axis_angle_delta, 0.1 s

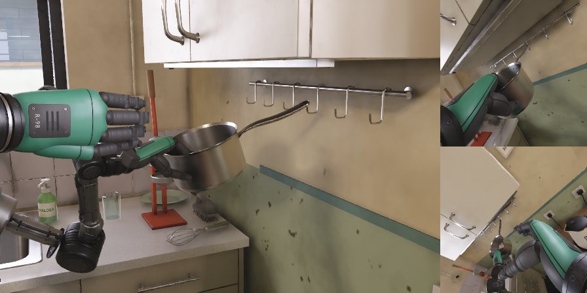R 282 -245 1422, 36 93 -8, 93 -36 -4, 96, tips 15 -12 123, 21 106 124, 4 106 125, -13 107 122, -28 104 102. L 500 26 1246, 70 11 -71, -65 -32 -69, 0, tips 15 -43 123, 21 -58 124, 5 -53 124, -12 -53 121, -28 -64 108. Camera 211 -820 1473, 39 90 -18, 92 -40 -1

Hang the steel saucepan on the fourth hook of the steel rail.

right position: -0.1 0.0 0.0
left position: 0.4 0.0 0.2; rotation: 0.45 -0.89 -0.06 1.1; thumb: 0.1 -2.9 -1.6; index: -0.1 1.1 -0.4; middle: 0.0 0.7 -0.4; ring: 0.1 0.2 -0.1; little: 0.0 0.1 0.0
